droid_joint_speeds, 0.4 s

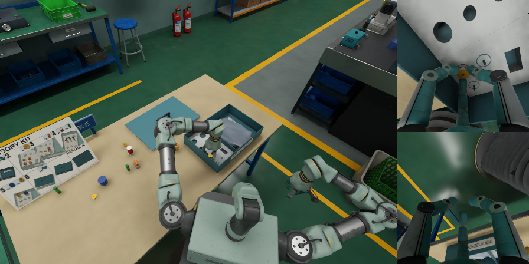R joints 97 64 -74 136 -118 129 119, 330 -282 149, 0 0 -100, 1 100 0, 27, tips 0 -21 146, 19 11 147, -19 11 147. L joints 104 28 -112 95 -103 93 2, 502 144 44, -9 4 -100, 84 -54 -9, 21, tips 0 19 146, 16 -9 147, -17 -10 146. Torso joints 260. Base. Camera -182 113 1062, 63 11 -77, 23 -97 5

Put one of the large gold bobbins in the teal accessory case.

[0.00, 0.00, 0.00, 0.00, 0.00, 0.00, 0.00, 0.81, 0.000, 0.000, 0.000, 0.000, 0.000, 0.000, 0.000, 0.000, 0.000, -0.02, 0.00, 0.00, 0.00, -0.01, -0.02, 0.01, 0.96, 0.000, 0.000, 0.000, 0.000, 0.000, 0.000, 0.000, 0.000, 0.000, 0.000, 0.000, 0.000, 0.000]
